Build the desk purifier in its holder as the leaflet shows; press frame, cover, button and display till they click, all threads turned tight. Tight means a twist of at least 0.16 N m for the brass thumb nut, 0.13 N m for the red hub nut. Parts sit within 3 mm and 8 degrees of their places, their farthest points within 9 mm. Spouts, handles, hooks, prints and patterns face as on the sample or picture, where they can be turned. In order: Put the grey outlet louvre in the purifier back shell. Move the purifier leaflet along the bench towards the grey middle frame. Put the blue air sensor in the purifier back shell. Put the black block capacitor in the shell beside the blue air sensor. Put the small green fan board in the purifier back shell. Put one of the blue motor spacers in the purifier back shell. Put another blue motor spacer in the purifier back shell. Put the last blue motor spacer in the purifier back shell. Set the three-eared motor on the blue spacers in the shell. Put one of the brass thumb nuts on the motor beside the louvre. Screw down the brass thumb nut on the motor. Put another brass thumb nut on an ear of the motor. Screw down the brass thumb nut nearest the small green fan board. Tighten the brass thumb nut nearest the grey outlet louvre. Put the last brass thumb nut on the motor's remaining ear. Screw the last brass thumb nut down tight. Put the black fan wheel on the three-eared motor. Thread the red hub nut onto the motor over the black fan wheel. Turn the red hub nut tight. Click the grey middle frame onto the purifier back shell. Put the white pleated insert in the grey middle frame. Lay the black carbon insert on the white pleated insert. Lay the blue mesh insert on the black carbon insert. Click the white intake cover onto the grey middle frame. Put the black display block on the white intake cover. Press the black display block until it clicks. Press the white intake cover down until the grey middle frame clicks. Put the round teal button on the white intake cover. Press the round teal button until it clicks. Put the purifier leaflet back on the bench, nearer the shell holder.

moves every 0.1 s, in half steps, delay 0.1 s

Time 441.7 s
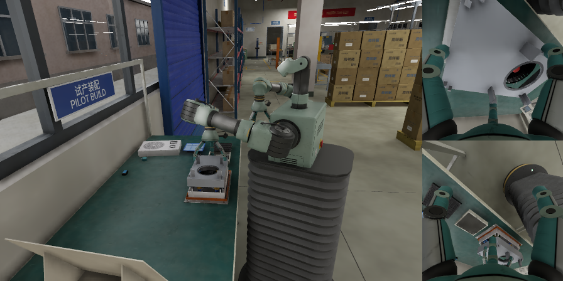C521 R568625631499600500516500401142t500418647i571541646m429541646e631582658 L494647567497597475580487441142t500592640i574458644m422456641e480570516

Lt499480507i481513506m521518508
L501498497t499480507
L502504499t499480508
L502508499502500499500t499479508i481512506
L502512499t499479508
L501512497t499479507
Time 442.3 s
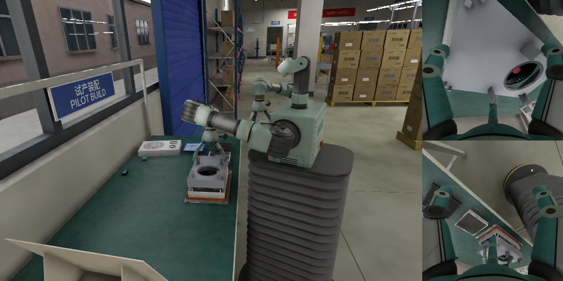C521 R568625631499600500516500401142t500418647i571541646m429541646e631582658 L494648567497597475580487441142t500592640i574459644m422456641e480571516

L501512497t499479507
L501512497t499480507i482512506
L501512497t499480507
L502512496t498480507
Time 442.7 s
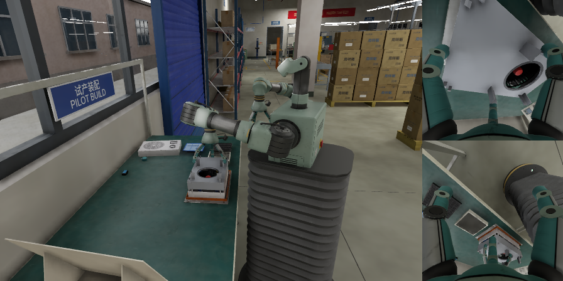C521 R568625631499600500516500401142t500418647i571541646m429541646e631582658 L494651567498597476580487441142t500591640i574458644m422456641e480572516

L502512496t498480507
L502510496t498480507
L501510497t498480507
Lt498480507
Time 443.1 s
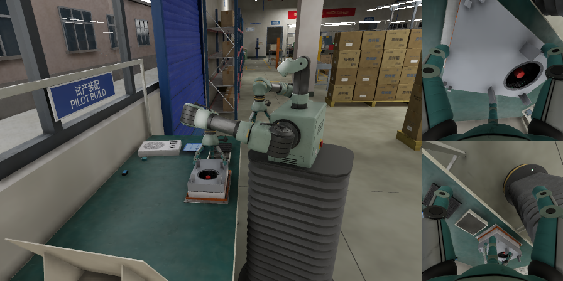C521 R568625631499600500516500401142t500418647i571541646m429541646e631582658 L494654567498597475580487441142t500591640i574458644m422456641e479574516

Lt498480507
Lt498479507
Lt498479507
Lt498479507i483512505
Lt498476508i480514506m524519509
L501504497t498471509i474518507m530523509
L501506497t498471509i473518507m531523509
L501510497t498471509
L501514497t498471508i474518506
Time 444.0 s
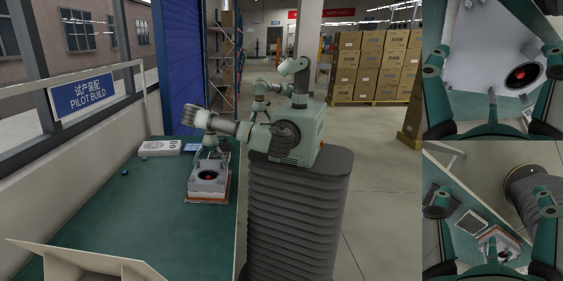C521 R568625631499600500516500401142t500418647i571541646m429541646e631582658 L494654567498597476580487441142t500591640i573459644m422457641e479574516

Lt498473508i476517506m529522509
Lt498474508i478516506m528522509
Lt498475508i480515506m527520509
Lt498476508i481514506m525519509
Lt498477508i483513506m524518509
L501512495t498478508i484512506m523518509
L501514495t498478508i485512505
L501518495502500499500t498477508
L501522495t498475509i483513506m524518509
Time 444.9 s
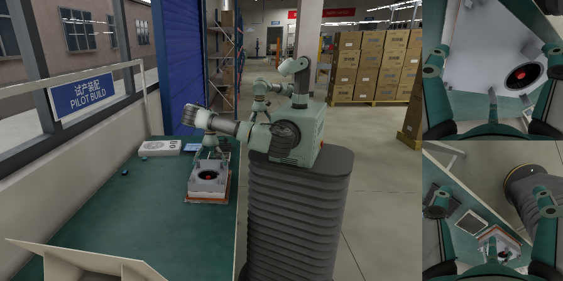C521 R568625631499600500516500401142t500418647i571541646m429541646e631582658 L494654567497597475580487441142t500592640i573459644m421457641e480575517

L501524495t500478508i473514507m532515510
L501526495t500476509i471515507m534517510
Lt500475509i470516507m535517510
Lt500474509i469517507m536519510
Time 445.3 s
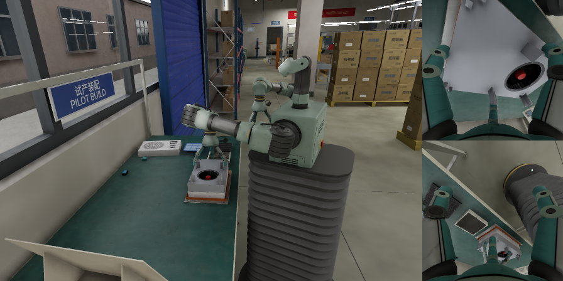C521 R568625631499600500516500401142t500418647i571541646m429541646e631582658 L494655567497597476580488441142t500592640i572459644m421457641e479575517

Lm537519510
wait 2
L501520495
L501514495
L501506495
L501500495
L501496495
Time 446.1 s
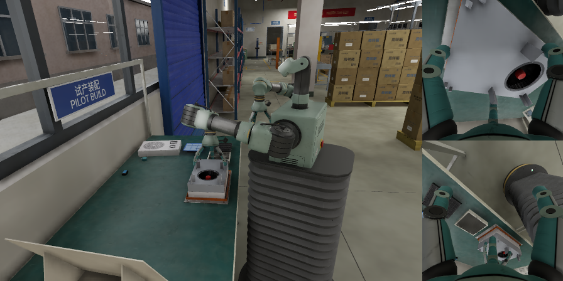C521 R568625631499600500516500401142t500418647i571541646m429541646e630582658 L494654567498597476580487441142t500592640i572459644m421457641e479575516

L500490496
Lt500476508m534519509
Li470517506m532519509
L501492497t500478507i471516506m530519509
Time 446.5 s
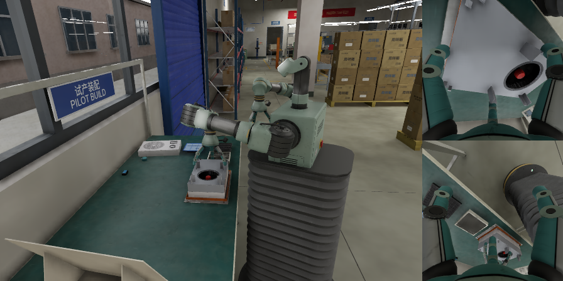C521 R568625631499600500516500401142t500418647i571541646m429541646e631582658 L494654567498597476580487442142t500591640i573459644m423456641e479574516

Lt500479507i472515506m529518509
Li472514507m528518509
hold
L501496497500500500500t500481507i473513507m526518509
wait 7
L501498497t501486505i481509505m518513507
Lt500496502i495503502m505504503
Lt500501499i501500500m499500499
Lt500502499i502499500m498499499
Lt500503498i502498500m498499498
Lt500504497i503498499m497498497
Lt500508493i512492490m489494492
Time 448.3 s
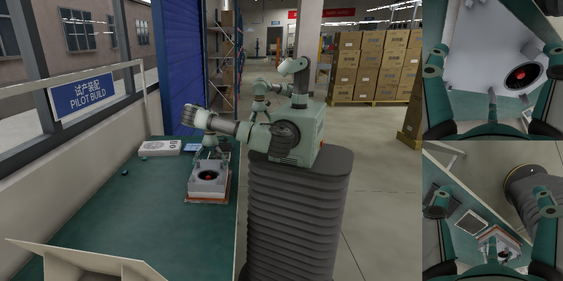C521 R568625631499600500516500401142t500418647i571541646m429541646e631582658 L494654567498597476580488442142t500594639i576457644m420454640e479574516

Lt500505496i510494491m491495494
Lt500501499i507495493m496497497
Lt500498502i502498498m502501502
hold
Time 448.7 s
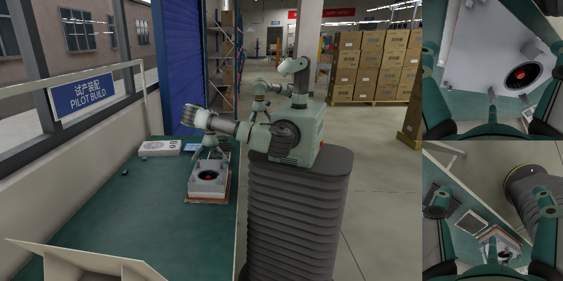C521 R568625631499600500516500401142t500418647i571541646m429541646e631582658 L494654567498597476580488442142t500600634i586451636m411449634e479574516

hold
hold
L502494496
L502476496500502500500
L501456495
